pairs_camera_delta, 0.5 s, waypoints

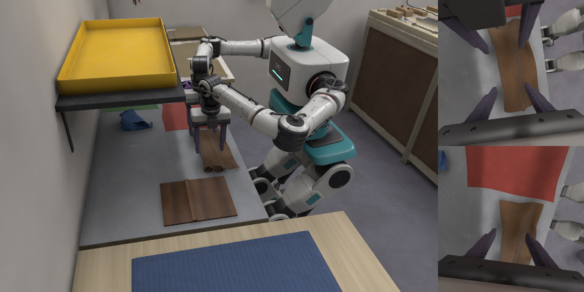R -62 -58 1335, 2 89 45, 98 -11 18, 82. L -34 6 1241, -4 75 66, 98 -11 18, 78. Base. Camera 756, 1 -83 -56

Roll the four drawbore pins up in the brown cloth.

R: position x=-1 y=+31 z=+22 rotation rx=+0.2 ry=+0.0 rz=+0.0 | L: position x=-1 y=+32 z=+21 rotation rx=+0.0 ry=+0.0 rz=-0.1 | base forward=+0 left=+0 turn_left=+0.0
